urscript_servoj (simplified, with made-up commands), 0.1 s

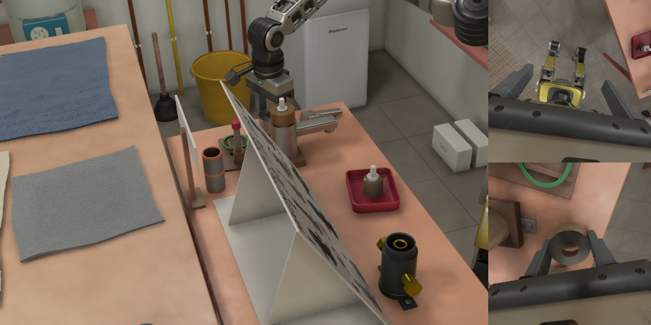R joints 61 115 -81 98 100 -71 4, 211 -604 26, 0 0 -100, -38 -92 0, 55. L joints 149 17 -97 93 -34 98 -103, 278 17 364, 0 0 -100, 0 -100 0, 110. Torso joints 377. Base. Camera 1319 50 855, -67 -45 -59, -51 86 -8
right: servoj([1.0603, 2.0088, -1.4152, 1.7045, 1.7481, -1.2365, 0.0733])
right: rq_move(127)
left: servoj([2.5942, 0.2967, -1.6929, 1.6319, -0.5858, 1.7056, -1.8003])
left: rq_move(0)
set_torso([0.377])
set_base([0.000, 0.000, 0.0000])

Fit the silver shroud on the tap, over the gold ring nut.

right: servoj([1.0637, 2.0430, -1.2872, 1.7166, 1.7722, -1.3669, 0.0763])
right: rq_move(151)
